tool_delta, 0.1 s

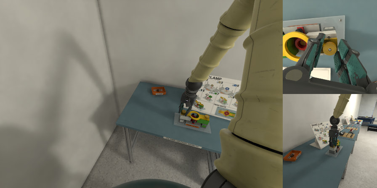R 300 589 540, 0 100 1, -78 0 63, 32. Base. Camera 697, 0 63 78, 100 0 0

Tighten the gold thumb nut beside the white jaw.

R499500499500500447500 B500500500
